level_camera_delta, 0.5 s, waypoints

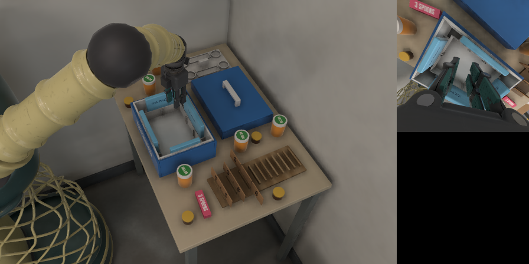R -76 994 908, 0 100 2, 69 2 -72, 27. Base. Camera 1161, 0 79 61, 100 0 0

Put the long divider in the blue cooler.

R617515386499431498500 B500500500
